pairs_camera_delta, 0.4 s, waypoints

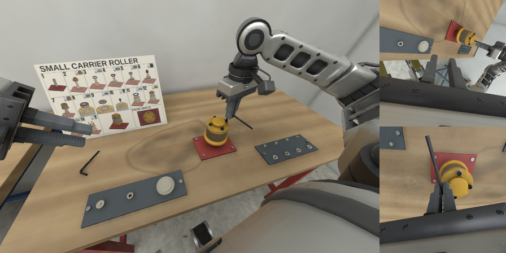R 133 -40 412, 1 72 70, -84 38 -39, 4. L -211 17 244, 63 28 73, 63 -73 -26, 23. Base. Camera 422, 0 -72 -70

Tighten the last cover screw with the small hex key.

R: position x=+3 y=+1 z=+5 rotation rx=+0.0 ry=-16.8 rz=-15.8 grip=-4 | L: position x=+0 y=+0 z=+0 | base forward=+0 left=+0 turn_left=+0.0
